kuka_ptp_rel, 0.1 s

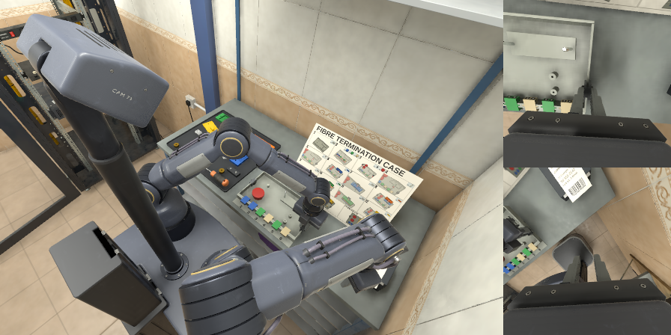R joints 12 -18 -13 115 -23 75 9, 241 -400 251, 0 0 -100, -50 -86 0, 26. L joints -51 69 -1 69 -14 59 60, 399 -213 53, -1 1 -100, 2 -100 -1, 12. Torso joints 573. Base. Camera -74 -364 902, 48 44 -76, 69 -72 2

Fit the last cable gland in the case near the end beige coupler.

L: PTP_REL {A1 0.03, A2 0.19, A3 -0.03, A4 0.04, A5 -0.02, A6 -0.24, A7 0.02}
L: GRIP(6.2)
